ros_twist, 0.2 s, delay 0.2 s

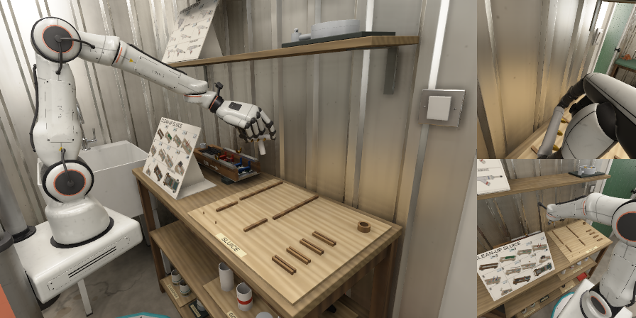R 632 -285 221, 48 -13 -87, 6 -98 18, 64, tips 21 7 177, 22 122 178, 9 64 88, -15 60 80, -31 60 73. Base. Camera -213 -814 483, 75 57 -33, 58 -81 -7

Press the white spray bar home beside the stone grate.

twist: {linear: {x: 0.077, y: 0.227, z: 0.001}, angular: {x: 0.07, y: 0.04, z: 0.53}}
gripper: {position: 0.049}
thumb: {thumb_x: 0.000, thumb_y: 0.000, thumb_z: 0.000}
index: {index_x: 0.000, index_y: 0.000, index_z: 0.000}
middle: {middle_x: 0.000, middle_y: 0.000, middle_z: 0.000}
ring: {ring_x: 0.000, ring_y: 0.000, ring_z: 0.000}
little: {little_x: 0.000, little_y: 0.000, little_z: 0.000}
cmd_vel: {linear: {x: 0.000, y: 0.000}, angular: {z: 0.00}}
